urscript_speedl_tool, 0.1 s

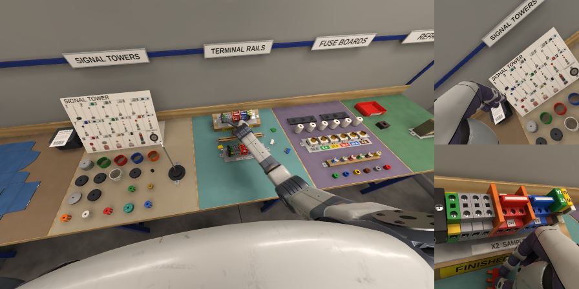R 114 680 590, -26 92 29, 51 -12 85, 0, tips 16 39 124, 16 56 126, 6 43 75, -9 40 66, -21 39 60. L -549 181 177, 0 100 0, 15 0 -99, 96, tips 15 12 123, 21 -106 124, 4 -106 125, -13 -107 122, -28 -104 102. Base. Head -9 54. Camera 703, 0 81 58, 100 0 0

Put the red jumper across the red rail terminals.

speedl(in_tool([0.000, 0.000, 0.000, 0.00, 0.00, 0.00]), a=5) # right
rq_move(254) # right
set_thumb([-0.009, -0.011, 0.005]) # right
set_index([0.000, 0.000, 0.000]) # right
set_middle([0.000, 0.000, 0.000]) # right
set_ring([0.000, 0.000, 0.000]) # right
set_little([0.000, 0.000, 0.000]) # right
speedl(in_tool([0.000, 0.000, 0.000, 0.00, 0.00, 0.00]), a=5) # left
rq_move(0) # left
set_thumb([0.000, 0.000, 0.000]) # left
set_index([0.000, 0.000, 0.000]) # left
set_middle([0.000, 0.000, 0.000]) # left
set_ring([0.000, 0.000, 0.000]) # left
set_little([0.000, 0.000, 0.000]) # left
set_base([0.000, 0.000, 0.00])
set_head([0.00, 0.00])
